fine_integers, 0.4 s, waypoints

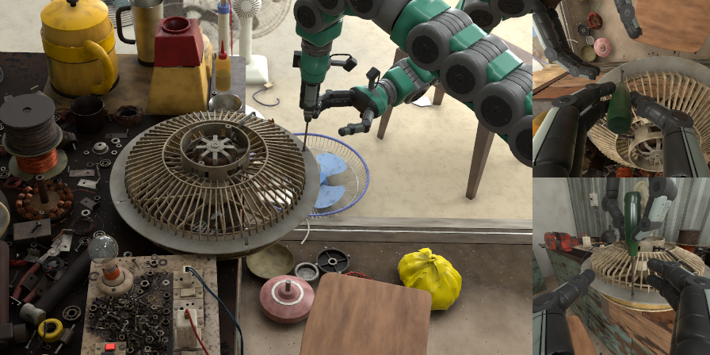R 738 -89 136, 50 87 1, 86 -50 4, 66, tips 0 -42 145, 12 40 146, -12 41 147. L 780 -53 185, 5 -4 -100, -27 96 -5, 12, tips 0 17 145, 12 -14 146, -12 -10 146. Camera 435 1195 1163, 24 -70 -67, -94 -35 3
73801,-8926,13554,-15669,-9517,-16189,6552,0,-4214,14527,1151,4032,14617,-1152,4064,14663,77996,-5333,18522,-4166,30661,-706,1166,0,1663,14450,1152,-1446,14572,-1152,-979,14621

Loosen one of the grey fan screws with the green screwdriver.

73799,-8918,13547,-15669,-9516,-16189,6595,0,-4238,14527,1152,4070,14619,-1152,4102,14665,77988,-5231,18433,-5625,30404,-688,0,0,-83,13715,1152,74,13954,-1151,338,14018
